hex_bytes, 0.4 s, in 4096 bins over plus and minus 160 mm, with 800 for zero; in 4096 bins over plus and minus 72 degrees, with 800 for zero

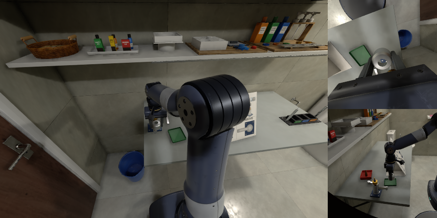R -41 495 444, 0 100 -1, -99 0 -13, 49. Base. Head -12 40. Camera 667, 0 65 76, 100 0 0

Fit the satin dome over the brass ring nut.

3B4858788800800800A55800800800800800
